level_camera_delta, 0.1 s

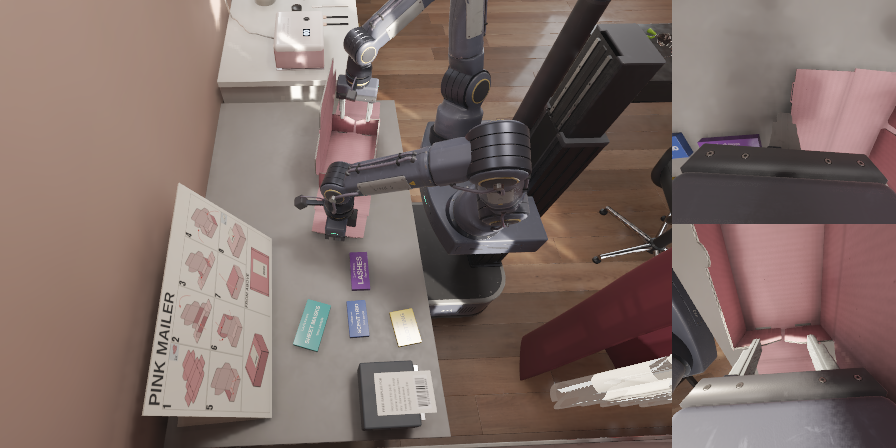R 64 800 852, -1 100 0, -99 -1 15, 66. L 11 856 473, -1 100 -1, 14 1 99, 0. Base. Camera 878, 1 86 51, 100 -1 0

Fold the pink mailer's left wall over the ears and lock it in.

R500509499500500501499 L501485508501500500500 B500500500
